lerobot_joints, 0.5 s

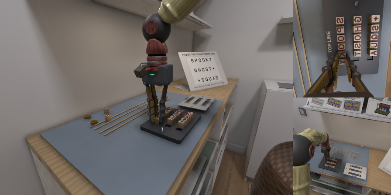R joints -36 -2 31 100 0 51 104, 426 285 50, 0 -1 -100, -92 -38 1, 17. Torso joints 91. Camera 68 533 261, 83 -47 -31, -50 -86 -3
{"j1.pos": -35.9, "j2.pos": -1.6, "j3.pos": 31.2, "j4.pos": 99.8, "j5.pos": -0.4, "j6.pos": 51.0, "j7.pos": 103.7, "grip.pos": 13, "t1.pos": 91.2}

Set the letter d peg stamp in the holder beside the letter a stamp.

{"j1.pos": -35.8, "j2.pos": -1.8, "j3.pos": 31.3, "j4.pos": 99.9, "j5.pos": -0.2, "j6.pos": 50.4, "j7.pos": 103.5, "grip.pos": 21, "t1.pos": 91.3}
